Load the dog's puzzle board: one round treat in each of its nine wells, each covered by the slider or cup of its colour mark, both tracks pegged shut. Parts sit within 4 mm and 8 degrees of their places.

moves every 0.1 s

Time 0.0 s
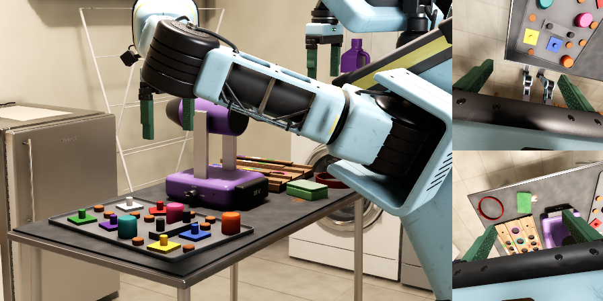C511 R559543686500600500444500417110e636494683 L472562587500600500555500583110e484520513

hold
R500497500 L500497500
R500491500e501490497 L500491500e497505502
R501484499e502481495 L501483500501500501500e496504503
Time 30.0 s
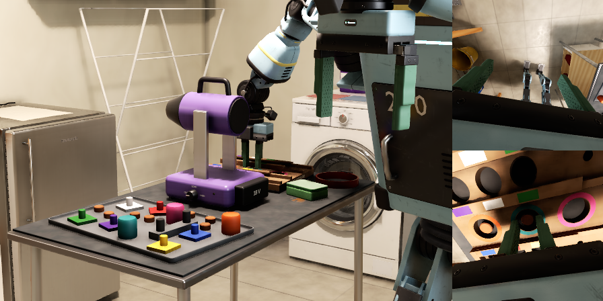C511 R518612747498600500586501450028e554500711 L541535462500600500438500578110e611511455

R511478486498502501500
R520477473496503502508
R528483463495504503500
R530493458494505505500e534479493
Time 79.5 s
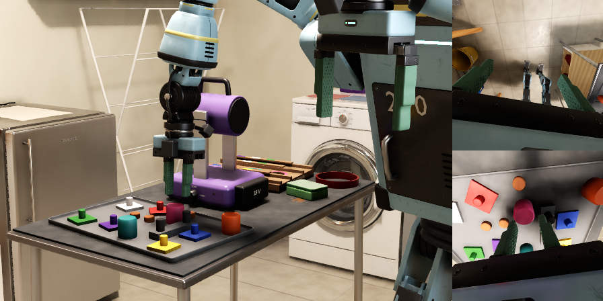C511 R470604636496599488585497447036e496477641 L541536462500600500438500578110e611512455

R449505519501498503500e489520500
R454507518501498501500e489523505
R465505514e493517507
R478503510500499501500
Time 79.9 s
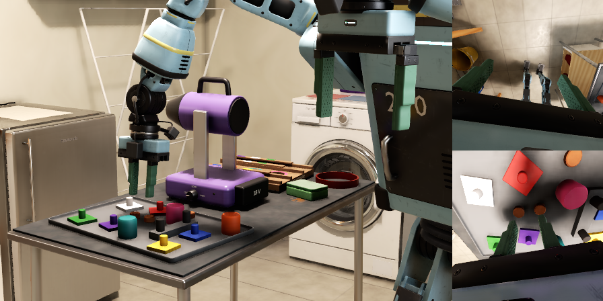C511 R450607643494599489586500450036e492486642 L541535462500600500438500578110e611512455

R489502505
hold
hold
hold
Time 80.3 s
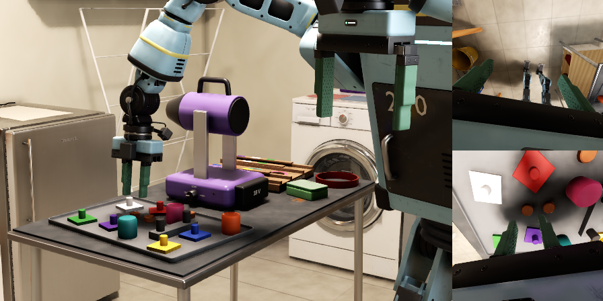C511 R447607644493599489587500450036e491487643 L541536462500600500438500578110e611512455

R500510500
R500520500501500500500
R500523500
R499519500
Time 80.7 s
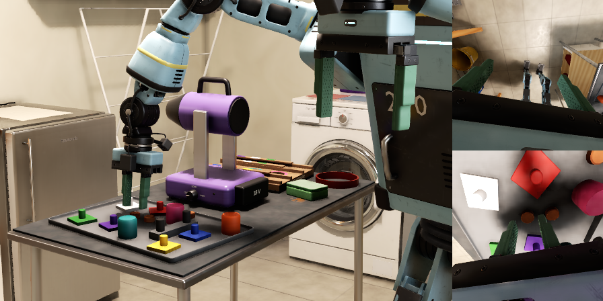C511 R447615644494599489587500450036e489493643 L541536462500600500438500578110e611512455

R500513500
R500508500
R500504499
R500502500
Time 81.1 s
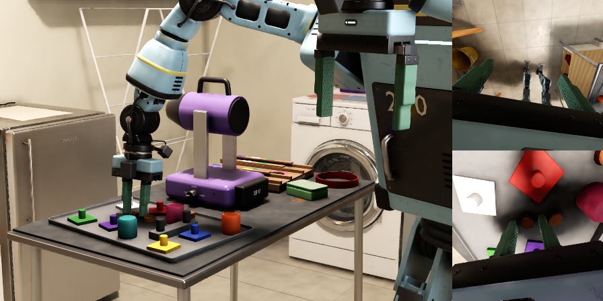C511 R447618644493599489587501450036e488496643 L541535462500600500438500578110e611512455

hold
R500500500500500500481
hold
hold
hold
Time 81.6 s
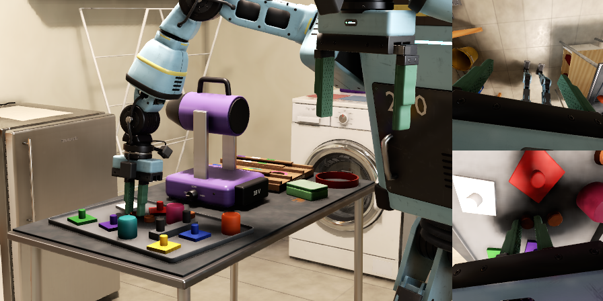C511 R447618644493599489587501450022e488496643 L541535462500600500438500578110e611512455

R500499500
R500492500
R502483499500500500493
R510470496
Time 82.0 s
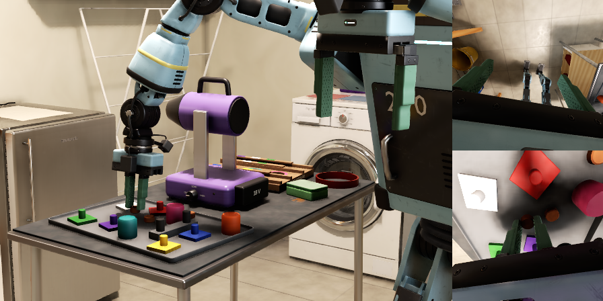C511 R448613644493599489587501450022e489493643 L541536462500600500438500578110e611512455

R520463492499500499504
R533470486499501499500
R544482482499501498500
R550491481498501497500
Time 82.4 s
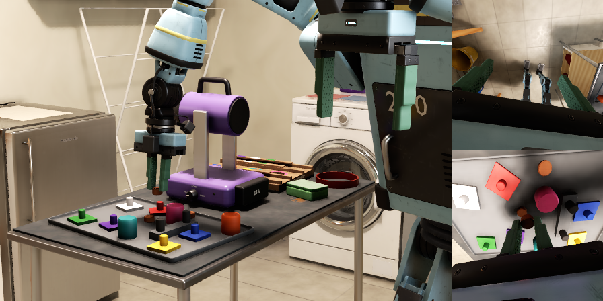C511 R464602638494599488586499449022e496478642 L541536462500600500438500578110e611512455

R551496481497501495500
R553499484497501494500
R554500487497501493500
R555502492496501493500
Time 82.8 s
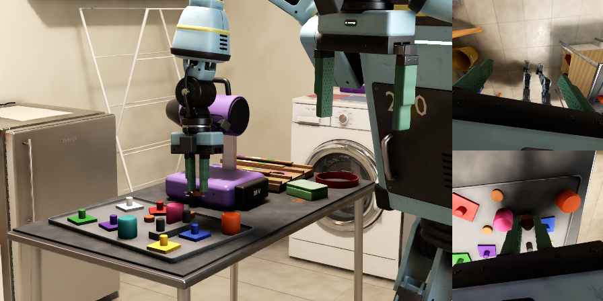C511 R487601632503599484585489448022e500472646 L541536462500600500438500578110e611512455

R554504498496501493500
R554506506497501493500
R552507513497501493500
R550508520498501493500
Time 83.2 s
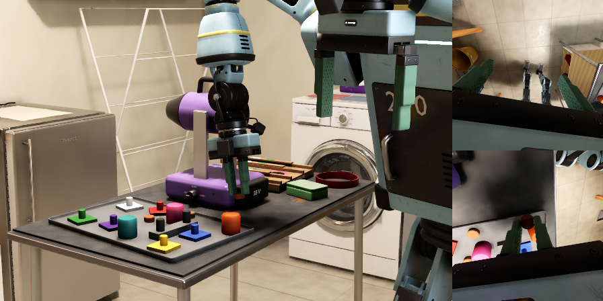C511 R510604636512597479582478447022e502474658 L541536462500600500438500578110e611512455

R548508525499501494500
R545507531500500495500
R542506534501500496500
R539503537501500497500
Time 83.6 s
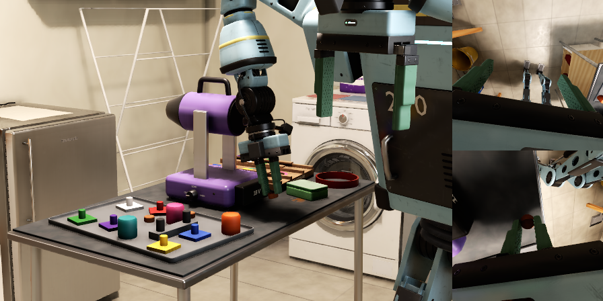C511 R529607650519596479580473447022e508479674 L541536462500600500438500578110e611512455

R537501540502500497500
R533499544503500498500
R529497548503500498500
R522495550503500499500
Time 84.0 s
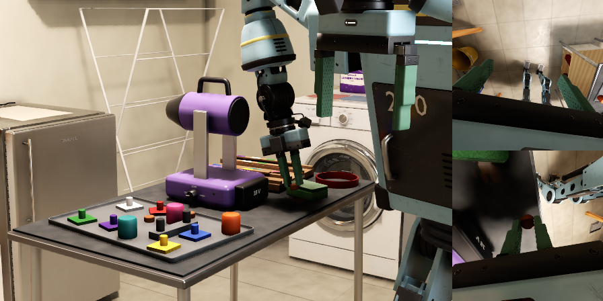C511 R542606670521596481579472446022e519478685 L541535462500600500438500578110e611512455

R515495552504499500500
R506494554504499501500
R497494554503499502500
R487494553502499502500e517496507
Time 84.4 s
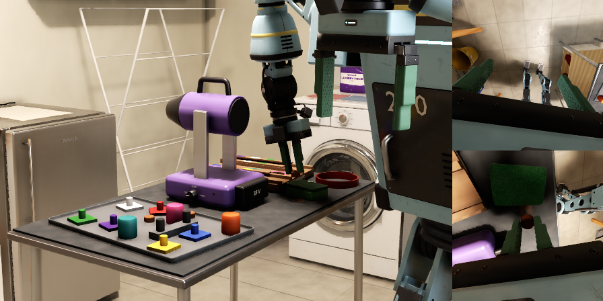C511 R542604693518597486581477446022e528474690 L541536462500600500438500578110e611512455

R480495551502499503500
R473496548502499503500
R468497544502499504500
R463499541501499505500
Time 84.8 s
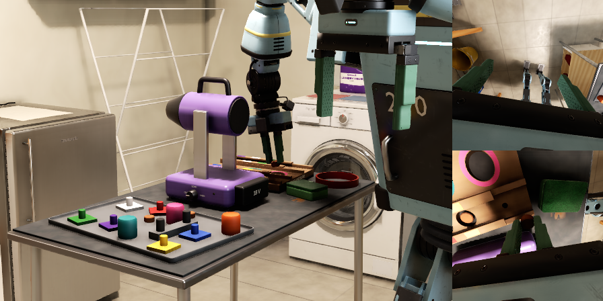C511 R530602713514598488583482447022e532476693 L541535462500600500438500578110e611512455

R461500538501499505500
R458501536501499506500
R457502534501499507500
R456503532501499508500
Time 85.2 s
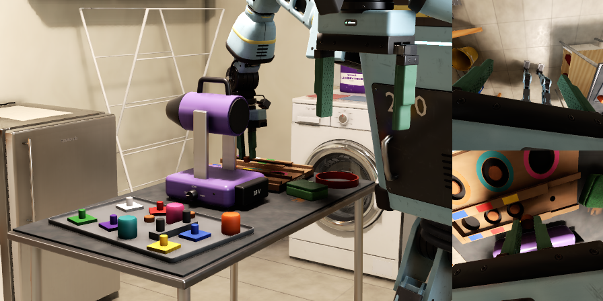C511 R511602728505599489585490448022e530483696 L541536462500600500438500578110e611512455

R455504531501498508500
R455505530501498508500
R458505528501499508500e496529510
R468504521
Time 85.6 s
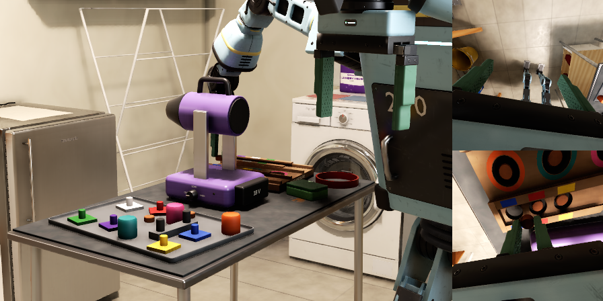C511 R493604740494599489586500450022e528495700 L541535462500600500438500578110e611512455

R479503513500500503500
R491502506
hold
hold
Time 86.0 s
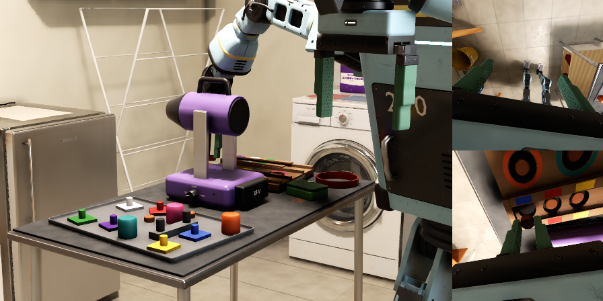C511 R489605742493599489586501450022e526500701 L541536462500600500438500578110e611512455

R501509500
R501518500
R500521499
R500517500501500500500
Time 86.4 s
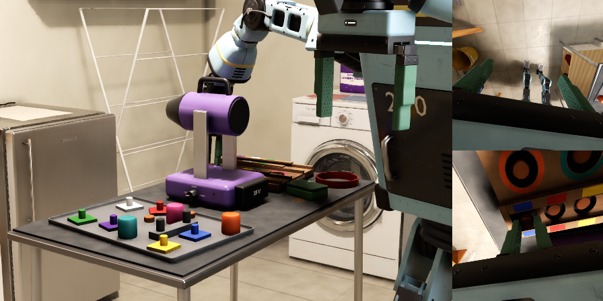C511 R489612742493599489586501450022e525504701 L541536462500600500438500578110e611512455

R500512500
R500507500
R500504500
R500502500500500500510
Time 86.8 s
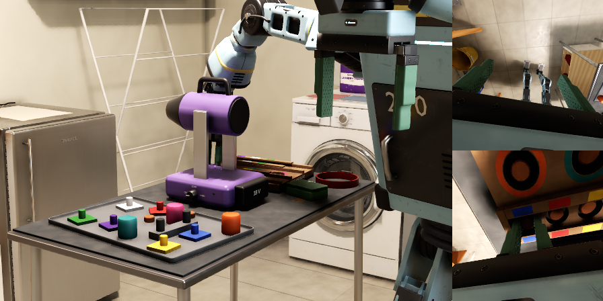C511 R489614742493599490586501450023e524507701 L541535462500600500438500578110e611512455

R500500500500500500506
hold
hold
R500499500
R500492500
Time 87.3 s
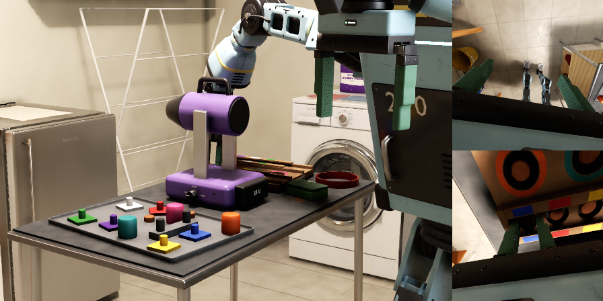C511 R489614742493599490586501450028e524507701 L541536462500600500438500578110e611512455

R503483499
R514478491500500499500
R527477481500501498508
R538484474499501497500
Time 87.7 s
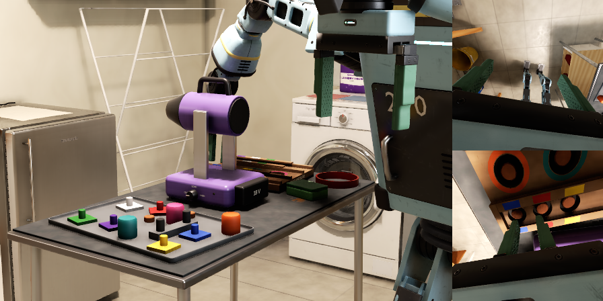C511 R495606738494599490586500449029e528495700 L541535462500600500438500578110e611512455

R543493470499501496500
R544499468499501495500
R544500467499501495500e511478495
R544500465499501494500e509481494
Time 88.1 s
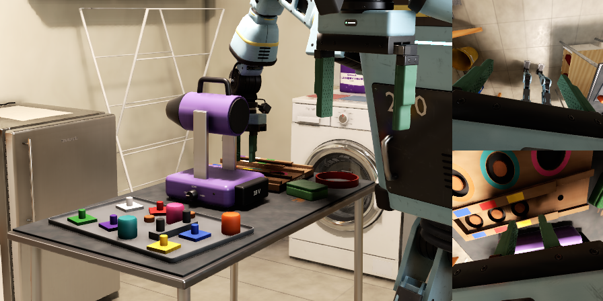C511 R514604725500599490585494448036e533483698 L541536462500600500438500578110e611512455

R543500464500501493500
R542501463500501493500
R538501461500501494500
R536502457500500493500
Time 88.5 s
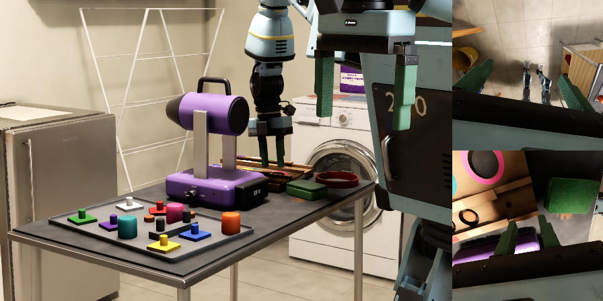C511 R532605709509599490583487446036e534477694 L541535462500600500438500578110e611512455

R531502455500500493500
R525503452499500493500
R519503449499500493500
R511503447499499492500
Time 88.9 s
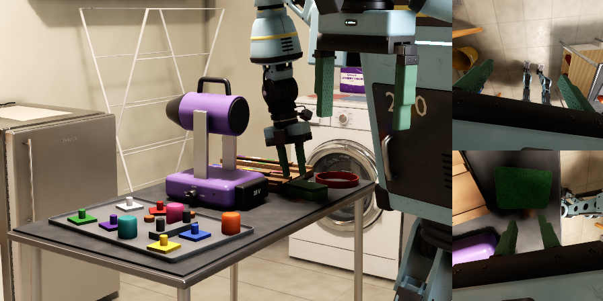C511 R544606689519598490582478447036e526476689 L541535462500600500438500578110e611512455

R503502446499499492500
R494502447498499493500
R487500450497498494500
R480499453497498494500
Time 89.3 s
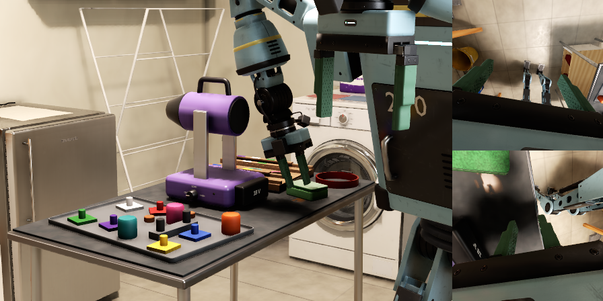C511 R543607666530595489580469449036e509480676 L541536462500600500438500578110e611512455

R474498453497498494500
R468496456498497496500
R463495459498497498500
R458496464499497499500
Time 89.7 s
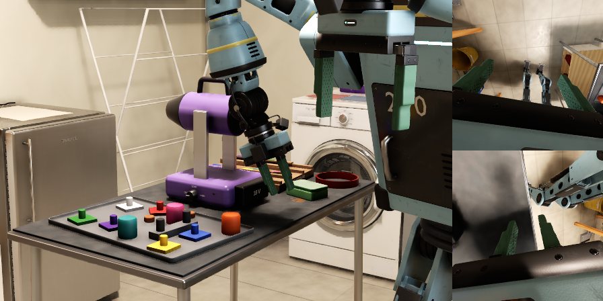C511 R531605647537592488580462453036e498479653 L541536462500600500438500578110e611512455

R454496469500496501500e494491457
R452496476502495504500e500491470
R452497482504495506500e502493483
R452498488506496508500e503494495
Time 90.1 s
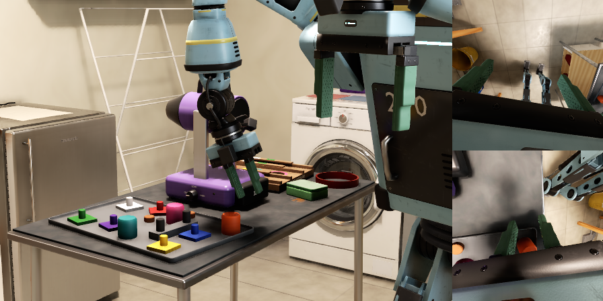C511 R511604635534594494584467458036e496476638 L541536462501600500438500578110e611512455

R450498493508496510500e503495502
R450500497509496511500e500500500
R446499499510497513500e498503495
R444500503510499513500e496505494
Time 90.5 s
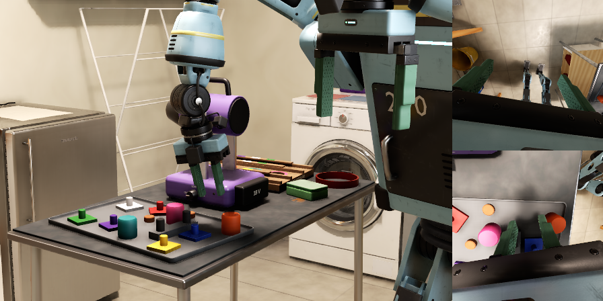C511 R489603632518598507590486460036e497475638 L541535462500600500438500578110e611512455

R444501505508502512500e494509493
R445504508505505510500e492515503
R448507511500506506500e491521519
R457509512497506503500
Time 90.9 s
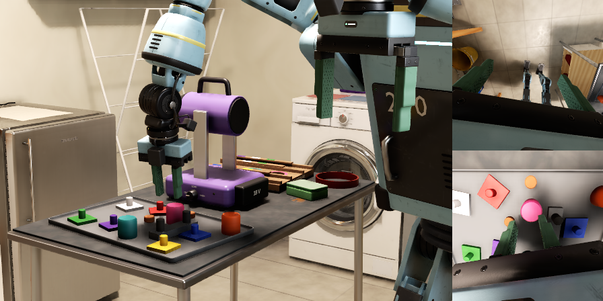C511 R466605635506599514589501454036e493481640 L541536462500600500438500578110e611512455

R469508510497505501500
R483507507
R493503503
R498500500
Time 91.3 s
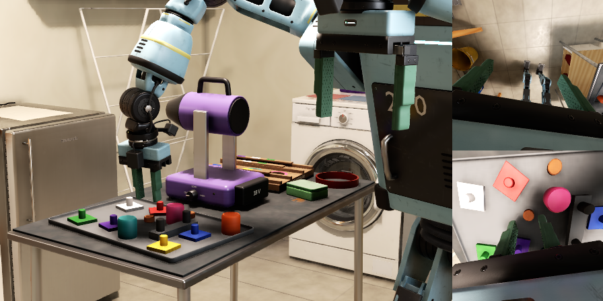C511 R456607638506599511587500450036e491487645 L541536462500600500438500578110e611512455

hold
hold
R500510500
R500520499
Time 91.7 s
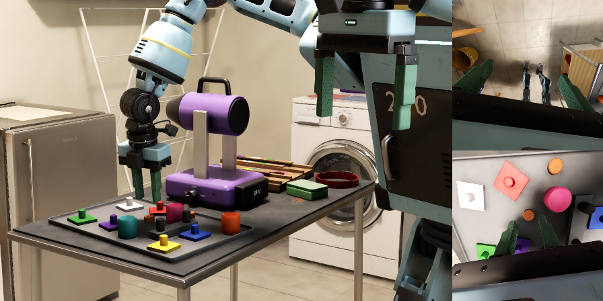C511 R456609638505599511587501450036e491488645 L541535462500600500438500578110e611512455

R500523500
R499519500
R500513500
R501508500499500501500
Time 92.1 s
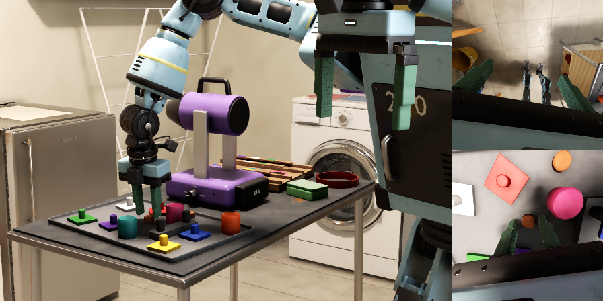C511 R456617638506599511587500450036e488495643 L541536462500600500438500578110e611512455

R501505500
hold
hold
R499500499500500500481
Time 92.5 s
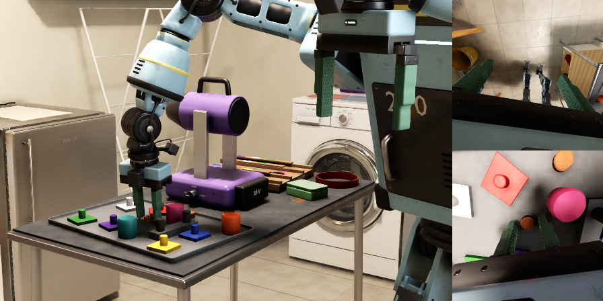C511 R456618638505599510587501450036e488496643 L541535462500600500438500578110e611512455

hold
R500500500
hold
R500499500
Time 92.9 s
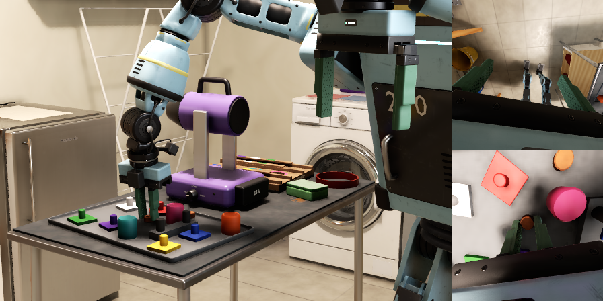C511 R456618637505599510587501450022e488496643 L541536462500600500438500578110e611512455

R500492500500500500492
R501482500
R504469500500500499500
R511462499500500499504e515468509 Le500501500
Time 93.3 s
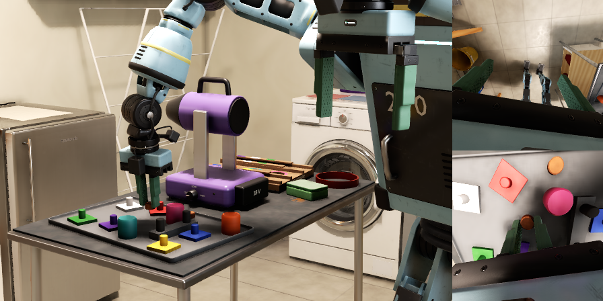C511 R457608638505599510587500450022e490489645 L541536462500600500438500578110e611512455

R528471497499498498500
R545487497499497497500
R553497496498497496500
R554500495497496495500
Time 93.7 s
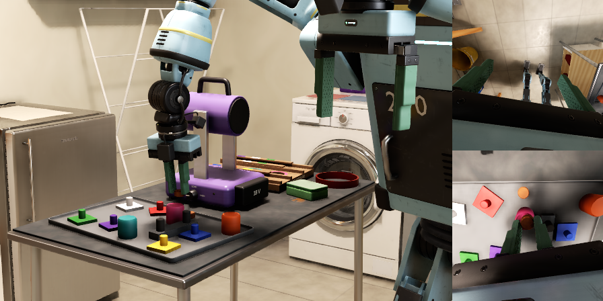C511 R476603636509599508589496454022e496478645 L541536462500600500438500578110e611512455

R555502496497496493500
R555503498496496492500
R555504501495496492500
R555504504496497491500
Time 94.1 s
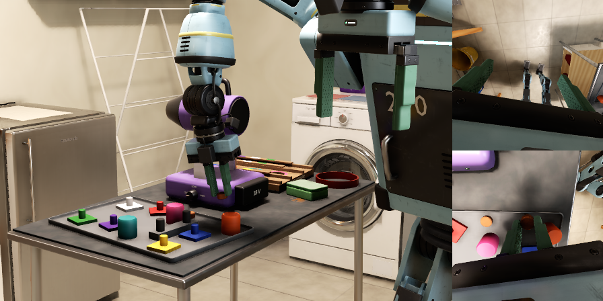C511 R501604637520598503590483460022e498475645 L541536462500600500438500578110e611512455

R553504508496497491500
R552504513496497491500e500507517
R551503519496497491500e501509521
R549503524497497492500e501510522
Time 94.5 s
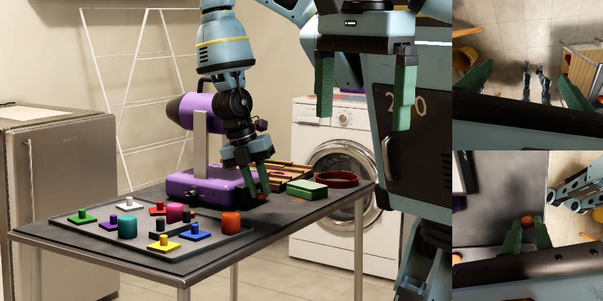C511 R523606644532595499589469465022e498477651 L541536462500600500438500578110e611512455

R547502529497497492500e502510523
R544500532498497492500e503510521
R542499535499496493500e505508523
R539497536500496494500e507506522
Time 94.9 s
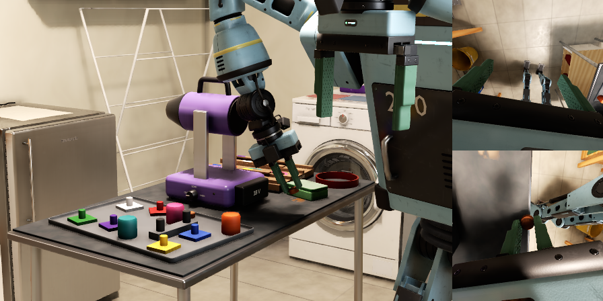C511 R541606659542591498587459471022e499481662 L541535462500600500438500578110e611512455

R538495539501497495500
R535493541501497496500
R531492544501497496500
R526492546502497497500
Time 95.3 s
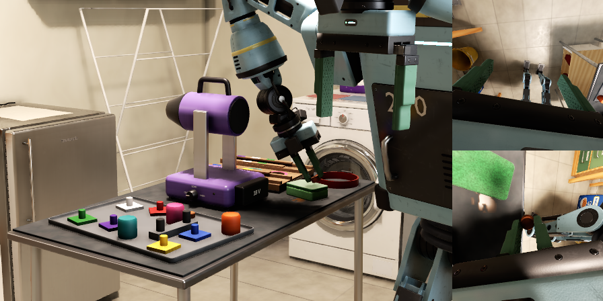C511 R556603677548588501585454474022e505482673 L541535462500600500438500578110e611512455

R519493549502498498500
R511493552503499499500
R503495553503500500500
R494497553503500501500e535493524
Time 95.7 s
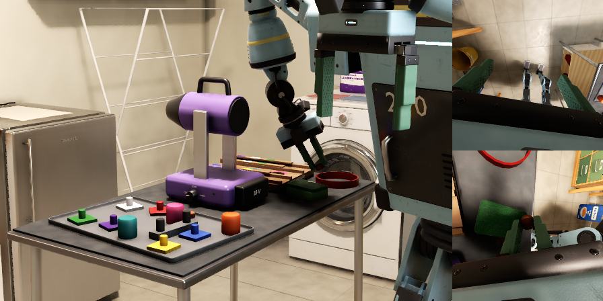C511 R559601700548588504585455473022e519478685 L541536462500600500438500578110e611512455

R485499552503502501500
R480501550503503502500
R476502547503503503500
R472502546503504504500e517510515
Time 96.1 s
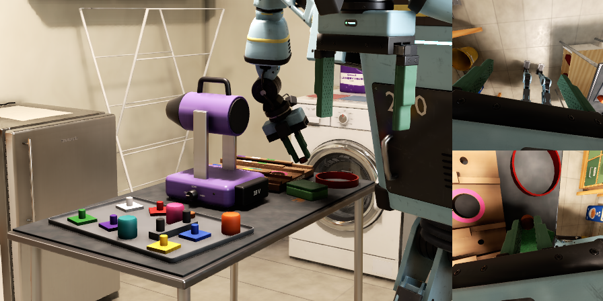C511 R549601721545589505585459468022e530479694 L541536462500600500438500578110e611512455

R470503545503505505500
R470503544502505506500
R468503545502504507500
R468503545503505507500
